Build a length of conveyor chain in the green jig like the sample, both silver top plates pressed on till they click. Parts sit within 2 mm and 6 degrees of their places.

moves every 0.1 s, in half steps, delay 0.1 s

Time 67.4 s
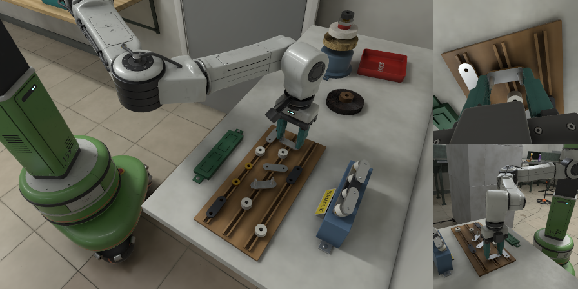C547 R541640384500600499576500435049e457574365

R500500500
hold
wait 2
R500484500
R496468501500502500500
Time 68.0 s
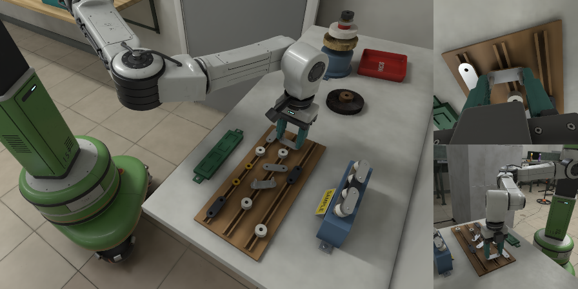C547 R541640384500600500576500435049e457573365

R478464502500510500500
R456472505500522502500
R444482505499540504500
R440490508499558506500e462496481
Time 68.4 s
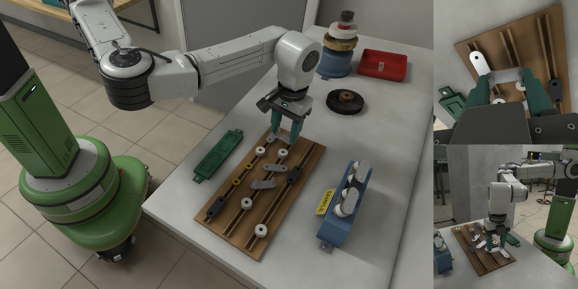C547 R533633385499600499565500424049e451571361

R440498508499566506500e462500483
R440500508499568506500e462506485
R442500507501568506500e460506485
R442498507502570508500
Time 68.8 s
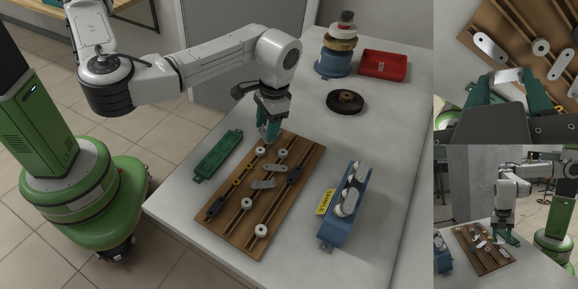C547 R522633386495600500528501404049e445571359

R442498507502570508500
R442500507503568506500
R442500505503568506500
R442500507505566505500e443512489
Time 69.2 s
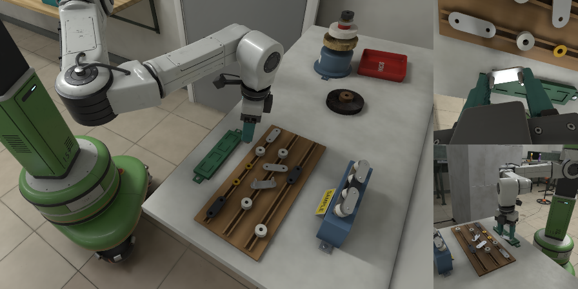C547 R509633387492599506472503404049e433575355

R440506508505554505500e441514491
R444514507503540504500e444512493
R464524505500522502500e465518499
R486528503e488518502
